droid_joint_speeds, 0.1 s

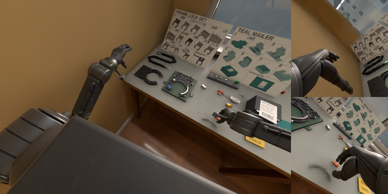R joints 85 62 -117 126 28 -67 100, 456 -244 839, 1 0 -100, 97 -25 1, 26, tips 13 20 104, 20 59 105, 5 59 105, -8 34 55, -18 33 50. L joints -4 29 11 131 19 -46 15, 520 311 998, 70 0 -71, -71 -1 -70, 81, tips 13 10 103, 18 -89 104, 3 -90 105, -11 -90 102, -24 -88 86. Torso joints 709. Base. Camera 116 28 1365, 49 22 -84, 40 -91 0

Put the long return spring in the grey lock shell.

[-0.12, 0.06, -0.03, -0.03, -0.16, 0.08, 0.04, 0.68, 0.000, 0.000, 0.000, 0.000, 0.000, 0.000, 0.000, 0.000, 0.000, 0.000, 0.000, 0.000, 0.000, 0.000, 0.000, 0.00, 0.00, 0.00, 0.00, 0.00, 0.00, 0.00, 0.00, 0.000, 0.000, 0.000, 0.000, 0.000, 0.000, 0.000, 0.000, 0.000, 0.000, 0.000, 0.000, 0.000, 0.000, 0.000, 0.000, 0.000, 0.000, 0.00]
